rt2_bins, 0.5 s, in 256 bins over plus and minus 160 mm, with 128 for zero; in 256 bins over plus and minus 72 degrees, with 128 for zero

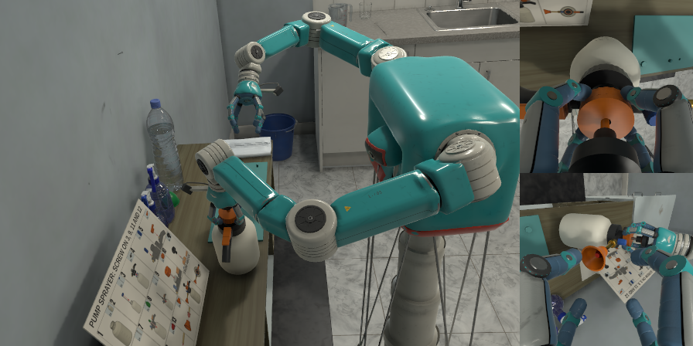R 462 -187 359, 13 72 -68, 75 38 55, 70, tips 0 -41 123, 41 0 123, 0 42 123, -41 0 123. L 522 41 232, -3 -32 -95, 62 -75 23, 44, tips 0 28 121, 29 0 122, 0 -29 122, -29 0 122. Base. Camera 431 1061 981, 0 -85 -53, -100 5 -8

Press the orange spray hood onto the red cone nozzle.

0 128 128 128 128 128 128 114 128 128 128 128 128 128 128 128 128 128 128 128 123 82 124 154 126 128 196 128 128 128 128 128 129 128 128 129 128 128 128 128 128 128
